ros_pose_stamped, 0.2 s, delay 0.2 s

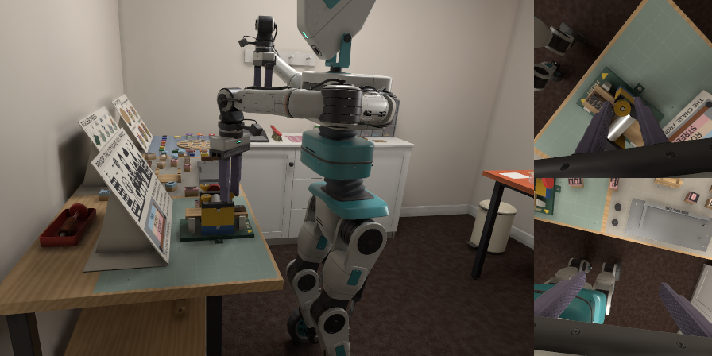R 262 -216 1196, 0 0 -100, 0 -100 0, 128. L 465 205 972, 0 0 -100, 71 70 0, 40. Base. Camera 655 1122 1327, -29 -91 -31, -96 29 5
right_pose: {position: {x: 0.2616, y: -0.2161, z: 1.1963}, orientation: {x: -1.000, y: 0.001, z: 0.000, w: 0.001}}
right_gripper: {position: 0.1280}
left_pose: {position: {x: 0.4651, y: 0.2051, z: 0.9720}, orientation: {x: -0.385, y: -0.923, z: 0.000, w: 0.000}}
left_gripper: {position: 0.0399}
base: {forward: 0.0000, left: 0.0000, turn_left: 0.000}

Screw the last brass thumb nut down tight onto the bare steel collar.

right_pose: {position: {x: 0.2617, y: -0.2161, z: 1.1964}, orientation: {x: -1.000, y: 0.001, z: 0.000, w: 0.001}}
left_pose: {position: {x: 0.4651, y: 0.2050, z: 0.9721}, orientation: {x: -0.120, y: -0.993, z: -0.002, w: 0.001}}
base: {forward: 0.0000, left: -0.0001, turn_left: 0.000}
